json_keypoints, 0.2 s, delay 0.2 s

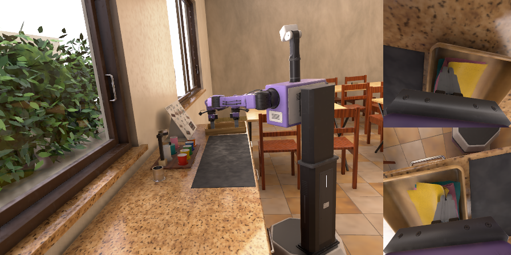R 534 105 42, 1 -1 -100, -81 58 -2, 2. L 643 257 42, 1 -1 -100, 82 -58 2, 2. Base. Camera -1128 1276 543, 88 -42 -23, -45 -89 -10
{"right": {"points": [532.8, 106.6, 162.1, 543.5, 99.0, 42.4, 525.5, 111.9, 42.0]}, "left": {"points": [641.6, 258.3, 162.2, 652.1, 250.3, 42.5, 634.1, 263.0, 42.1]}, "base": [0.0, 0.0, 0.000]}

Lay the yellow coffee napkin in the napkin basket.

{"right": {"points": [535.0, 105.5, 160.5, 559.5, 88.1, 40.9, 513.8, 120.8, 40.0]}, "left": {"points": [643.0, 257.0, 160.6, 667.4, 239.4, 41.2, 621.6, 271.7, 40.2]}}
